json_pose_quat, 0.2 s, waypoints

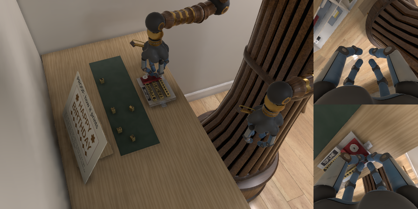R 409 -262 865, -1 0 -100, -100 -3 1, 18, tips 0 -19 179, 19 0 179, 0 19 179, -19 0 179. L 177 240 835, 0 0 -100, -1 -100 0, 34, tips 0 27 179, 27 0 179, 0 -27 178, -27 0 179. Base. Camera 826 638 1844, -27 -57 -78, -91 42 0
{"right": {"position": [0.409, -0.262, 0.865], "rotation": [0.002, 0.718, -0.696, -0.002], "gripper": 0.018, "thumb": [0.000, -0.019, 0.179], "index": [0.019, 0.000, 0.179], "middle": [0.000, 0.019, 0.179], "ring": [-0.019, 0.000, 0.179]}, "left": {"position": [0.177, 0.240, 0.835], "rotation": [0.001, 1.000, -0.004, 0.001], "gripper": 0.034, "thumb": [0.000, 0.027, 0.179], "index": [0.027, 0.000, 0.179], "middle": [0.000, -0.027, 0.178], "ring": [-0.027, 0.000, 0.179]}, "base": [0.000, 0.000, 0.000]}

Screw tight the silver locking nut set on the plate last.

{"right": {"position": [0.408, -0.261, 0.864], "rotation": [-0.001, 0.716, -0.698, -0.001], "gripper": 0.011, "thumb": [0.000, -0.014, 0.179], "index": [0.015, 0.000, 0.178], "middle": [0.000, 0.014, 0.179], "ring": [-0.014, 0.000, 0.179]}, "left": {"position": [0.176, 0.240, 0.834], "rotation": [0.000, 1.000, 0.000, 0.000], "index": [0.028, 0.000, 0.179], "middle": [0.000, -0.027, 0.179]}, "base": [0.000, -0.001, 0.000]}
